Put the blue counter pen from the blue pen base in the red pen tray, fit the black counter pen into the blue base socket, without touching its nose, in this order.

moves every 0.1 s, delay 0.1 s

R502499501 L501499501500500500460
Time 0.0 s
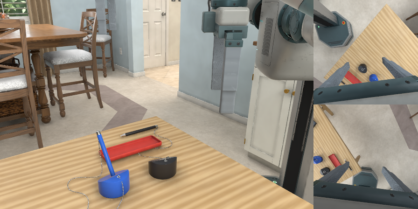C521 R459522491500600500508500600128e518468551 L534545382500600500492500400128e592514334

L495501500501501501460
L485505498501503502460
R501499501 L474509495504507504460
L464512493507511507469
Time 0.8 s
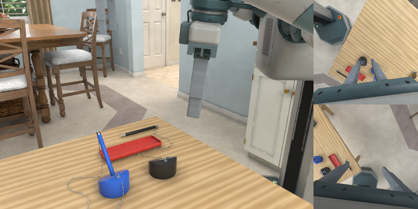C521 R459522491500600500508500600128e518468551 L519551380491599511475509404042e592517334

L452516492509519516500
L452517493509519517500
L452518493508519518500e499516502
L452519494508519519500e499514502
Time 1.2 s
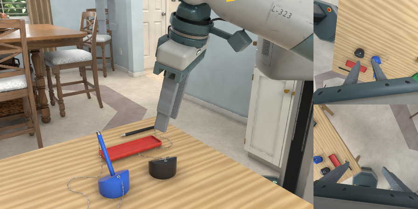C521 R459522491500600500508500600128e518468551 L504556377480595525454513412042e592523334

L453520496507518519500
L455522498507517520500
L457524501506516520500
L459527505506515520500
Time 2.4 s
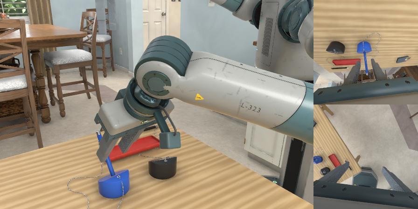C521 R459522491500600500508500600128e518468551 L477574379460579547425501434042e587539338

hold
L501498501
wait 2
L502497501
L503497501
hold
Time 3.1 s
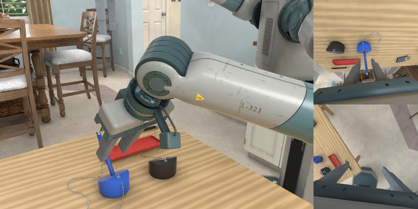C521 R459522491500600500508500600128e518468551 L477573379460579547425500434042e587539338

hold
hold
hold
L498505505
L495511508
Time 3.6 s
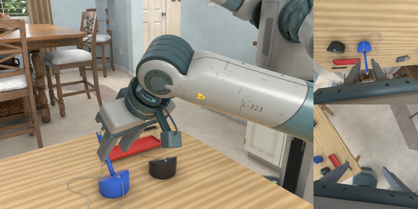C521 R459522491500600500508500600128e518468551 L477573379460579547425500434042e587539338

L493517512
L491518512499501500500
L493517511
L494513509
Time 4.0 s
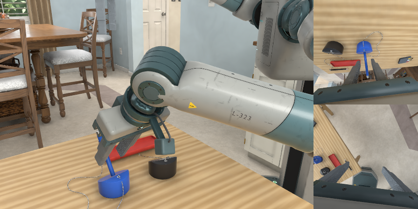C521 R459522491500600500508500600128e518468551 L475578382460579547424500435042e585542340

L497508506
hold
hold
hold
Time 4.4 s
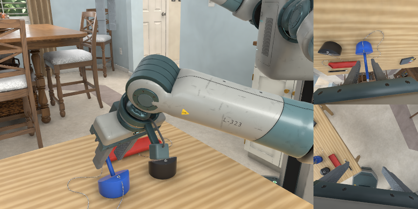C521 R459522491500600500508500600128e518468551 L473581383460579546424500435042e583545341

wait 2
L501499501500500500460
L501499501500500500460
L501498501500500500460
hold
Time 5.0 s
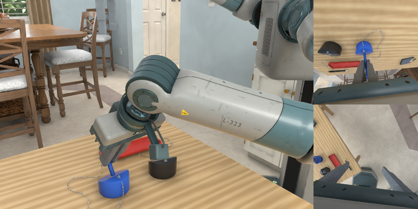C521 R459522491500600500508500600128e518468551 L473581384460579546424500435009e583545341

L501497501
L499491504
L495483508500500501500
L492474514499501501500
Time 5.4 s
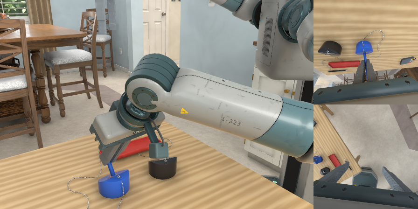C521 R459522491500600500508500600128e518468551 L473581384461579546424500435008e583545341

L490468519497503502500
L493470522492507504500
L497475523487512507500
L501483523484515508500
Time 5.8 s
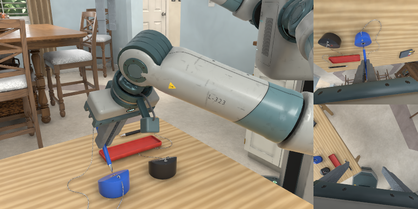C521 R459522491500600500508500600128e518468551 L470572389461580544421496438008e577544342

L504489522482517508500
L506494521482518508500
L507496521482519507500
L507498520482519507500
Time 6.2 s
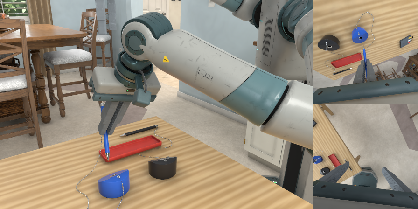C521 R459522491500600500508500600128e518468551 L471569396461585536413478456008e572542343

L508499520481519506500
L509500520481519506500
L509501520481520505500
L510501520482520504500
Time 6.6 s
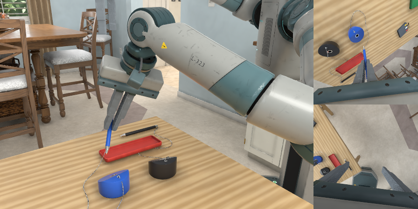C521 R459522491500600500508500600128e518468551 L473569402461588527408466480008e568542345

L509502519482520503500
L509502519482520503500
L509504519482520502500
L510505519482521501500
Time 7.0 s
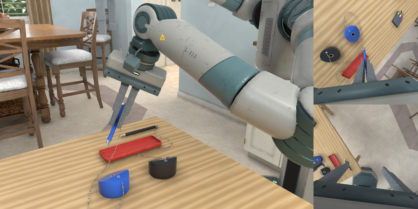C521 R459522491500600500508500600128e518468551 L476570407463591517408462507008e562543348

L510506518482521501500
L509507518482521500500
L509508517482520500500
L508509516482520499500
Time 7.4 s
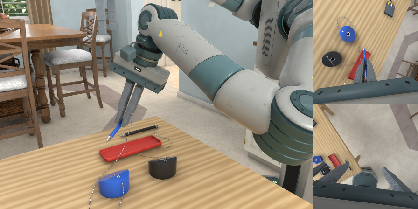C521 R459522491500600500508500600128e518468551 L478572413465593508413465534008e556544351

L508511515482521499500e480496511
L507513514483521498500e481494510
L507514513483521497500e482490508
L506515511483521497500e482491510
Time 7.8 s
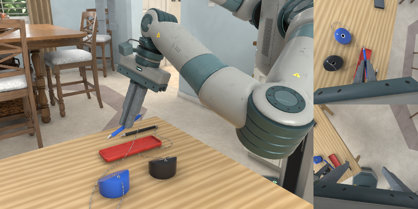C521 R459522491500600500508500600128e518468551 L480576417467594497423475558008e550543355

L505517510483521496500e483492509
L505519508484521495500e484493510
L504520507485519495500e485493509
L503522505488515496500e489498508
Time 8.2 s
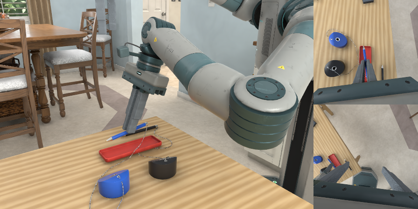C521 R459522491500600500508500600128e518468551 L481582420470594487437490577008e544541358

L503521503492511497500e494501505
L502515502
L501508502498503499500
hold
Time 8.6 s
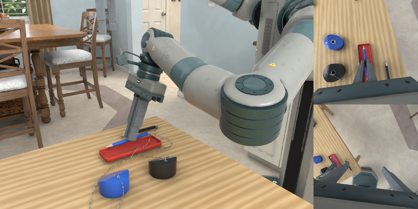C521 R459522491500600500508500600128e519468551 L482588421471594483446499584008e542540360

hold
L501499501
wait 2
L502503501499500501500
L503509501499500503500
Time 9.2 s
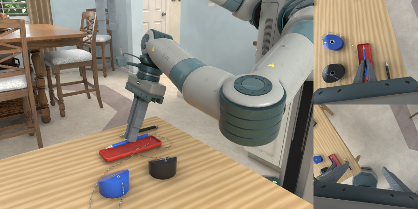C521 R459522491500600500508500600128e519468551 L482589421471594482447500585008e542541360

L504513501498500503500
L504514501498500503500
L503510501
hold
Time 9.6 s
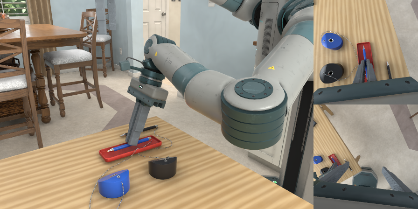C521 R459522491500600500508500600128e519468551 L483592421469593481447500585008e543542360

hold
L501500501
hold
hold
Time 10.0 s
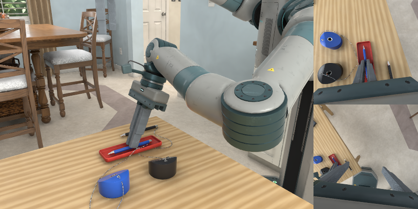C521 R459522491500600500508500600128e519468551 L483594421468593480447500585008e543543360

hold
L501499501500500501515
hold
hold
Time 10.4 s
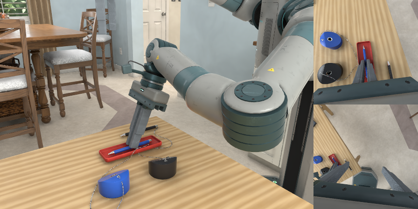C521 R459522491500600500508500600128e519468551 L483594421468593480447500585022e543543360

hold
L501495501
L501485501
L502473505500500499500e491487502
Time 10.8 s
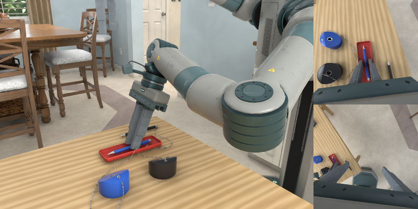C521 R459522491500600500508500600128e519468551 L483594421468593480447499585023e543543360

L505463519501500497500e479475508
L510461537503501495500e466462519
L514469555504501493500e457459528
L517482565504500492500e453460537
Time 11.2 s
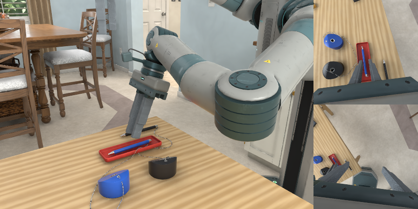C521 R459522491500600500508500600128e519468551 L484585425469593482447499585023e538537362

L519499568505500491500e456469541
L517511562504500492500e463484540
L514519545504500494500
L509520528
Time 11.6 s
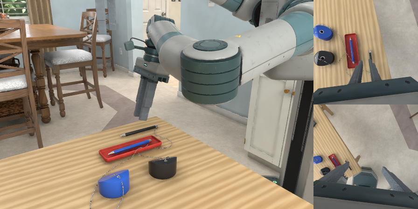C521 R459522491500600500508500600128e518468551 L488582445477596486447500585023e525527373

L505515514
L503508506501500499500
hold
L501500502
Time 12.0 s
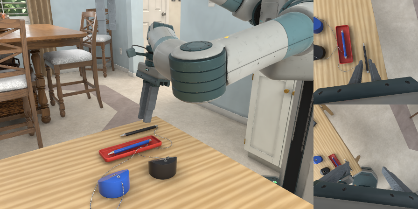C521 R459522491500600500508500600128e519468551 L490588452480597488447500585023e521529378

hold
hold
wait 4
L501506500500500500507
L501512500
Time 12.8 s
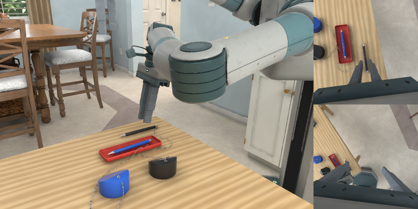C521 R459522491500600500508500600128e519468551 L490588452481597488447500585023e521529378

L501518500
L501520501
L501518501
L501514501
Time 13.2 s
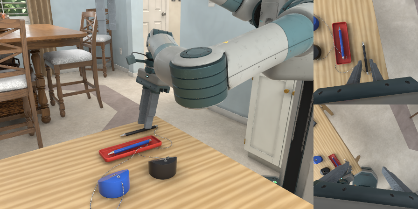C521 R459522491500600500508500600128e519468551 L490594452481597488447500585030e522531378

L501509501
L501504501500500500500
hold
hold
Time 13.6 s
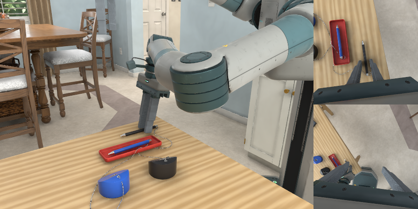C521 R459522491500600500508500600128e519468551 L491597452481597488447500585030e523533378

L501500500500500500477
hold
L500499501500500500500
hold
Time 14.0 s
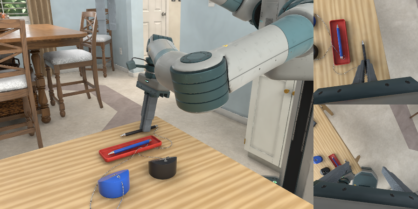C521 R459522491500600500508500600128e519468551 L491597452481598488447500585009e523533378

L500498501
L501489501500500500497
L502478499501499500500
L506466494505495500500
L511460487510490500500
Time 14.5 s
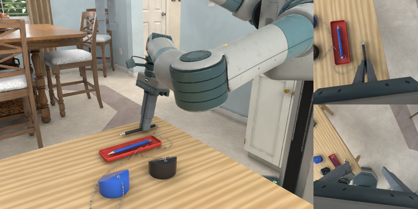C521 R459522491500600500508500600128e519468551 L490595452481598488447500585009e522532378

L516461480514485500500
L519465474517483499500
L522471471518482498500
L523475468518482497500
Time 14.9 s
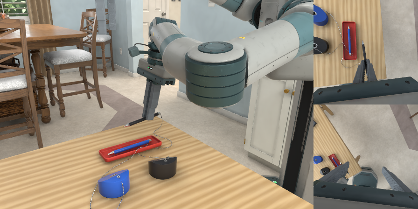C521 R459522491500600500508500600128e519468551 L494583447482598498437490577009e529527367

L525479467518482496500
L526481466518482495500
L525483464518482495500
L523484462518482494500
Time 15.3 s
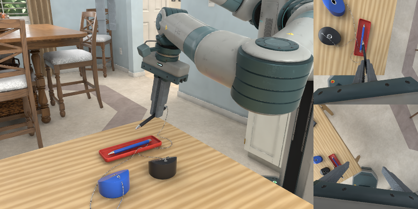C521 R459522491500600500508500600128e519468551 L501577437484598514423479560009e547524352

L519485461518482493500
L514485459517482492500
L506485458517483492500
L497485458517483491500
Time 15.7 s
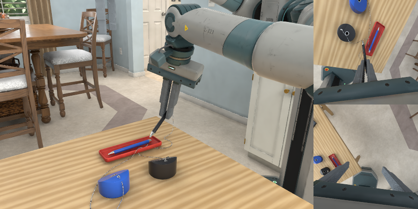C521 R459522491500600500508500600128e518468551 L508572425487595530412475539009e570518339

L487487460517483490500
L479488463517483489500
L472490467516484489500
L466491471516484489500
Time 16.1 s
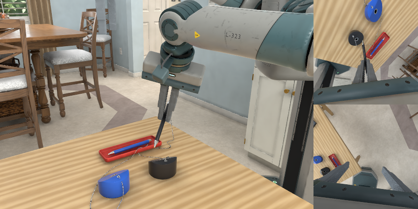C521 R459522491500600500508500600128e518468551 L505568412490589544404480518009e583514335

L463493475516485488500
L461494478516485487500
L460495480516486486500
L458496481515486486500e464513512
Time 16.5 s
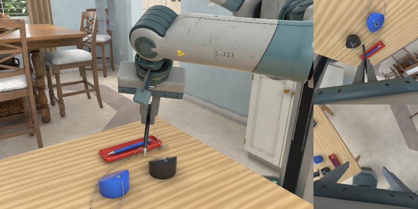C521 R459522491500600500508500600128e518468551 L494566403493581558400491500009e580516336

L458496481515486485500
L459497481515487484500
L459498481514488484500
L461500481513489485500
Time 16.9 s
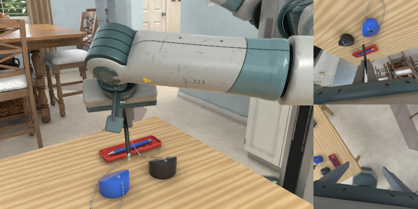C521 R459522491500600500508500600128e518468551 L481565397496571570401509485009e569520340

L467503483510492489500
L476505485506495493500
L486504490
L494502495
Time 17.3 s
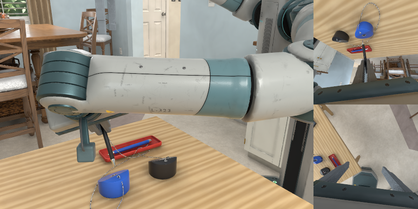C521 R459522491500600500508500600128e518468551 L470566391498562578406524478009e557524346

L498500499500499500500
hold
hold
hold
L504504499
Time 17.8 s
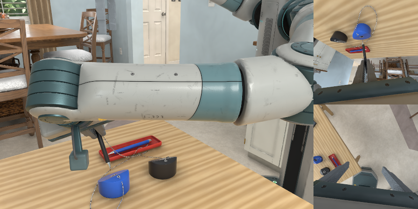C521 R459522491500600500508500600128e519468551 L468567390498562579406526477009e555525347

L506510497499500500500
L508514495
L508515494
L508515494
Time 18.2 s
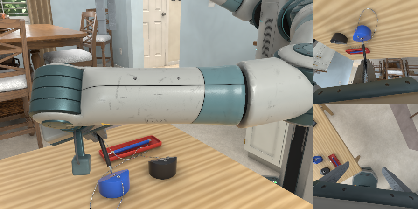C521 R459522491500600500508500600128e519468551 L469570389498562578406525477009e556526347

L507515494
L507515494
L507514494
hold
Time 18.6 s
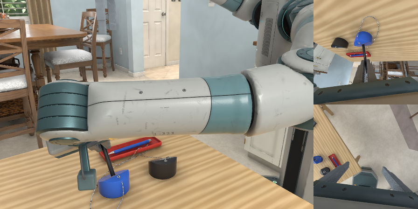C521 R459522491500600500508500600128e518468551 L471575387498562578406526477009e557527346

L503504498
L502501500
hold
hold
L501499500500500500533
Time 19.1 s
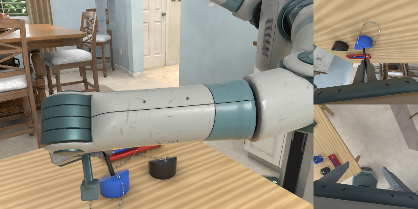C521 R459522491500600500508500600128e518468551 L472577385498562578406526477009e558528346

hold
L501499501
hold
L502495497
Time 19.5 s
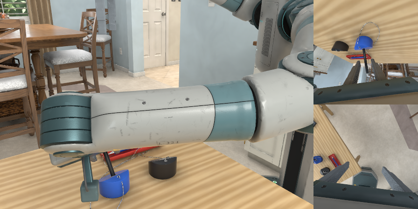C521 R459522491500600500508500600128e518468551 L472577385498562578406526477042e558528346

L502488488e495495502
L502475478e493490502
L502459469e491483502
L502446467
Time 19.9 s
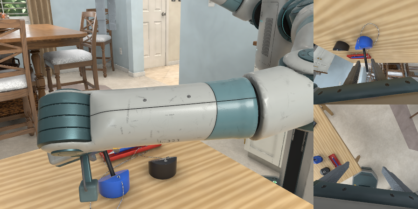C521 R459522491500600500508500600128e518467551 L472575382498562578406526477042e558527346

L502439469
L502441476
L502451483
L502465490
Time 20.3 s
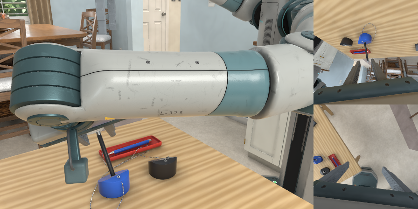C521 R459522491500600500508500600128e519468551 L472558372497562578406526477042e556520346

hold
hold
hold
hold
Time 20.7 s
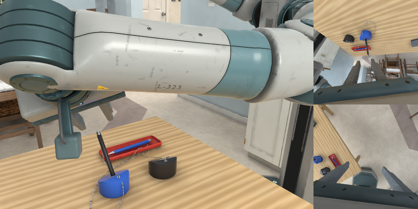C521 R459522491500600500508500600128e519468551 L473550369498562578406526477042e554517347

hold
hold
hold
L502498502
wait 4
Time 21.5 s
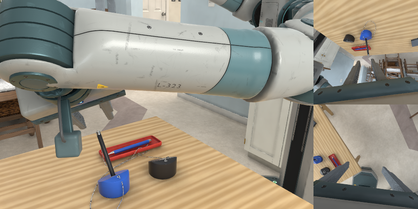C521 R459522491500600500508500600128e519468551 L473550370498562578406526477042e554517347

hold
hold
hold
hold
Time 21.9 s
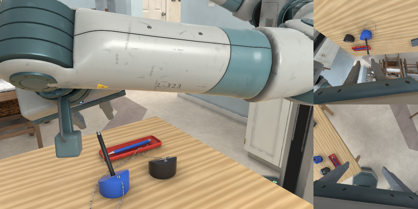C521 R459522491500600500508500600128e519468551 L473550370498562578406526477042e554517347

hold
